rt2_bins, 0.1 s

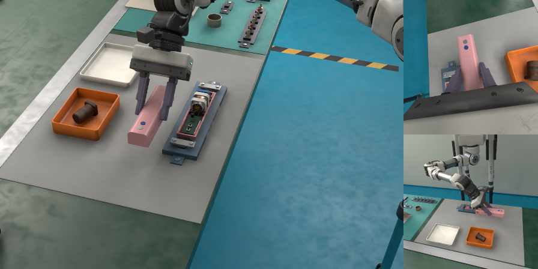R 742 189 71, 6 64 -77, 100 -8 1, 39. Base. Camera 493 1120 792, 12 -77 -63, -98 -18 3

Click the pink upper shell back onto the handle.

0 117 116 130 128 129 127 188 128 128 128
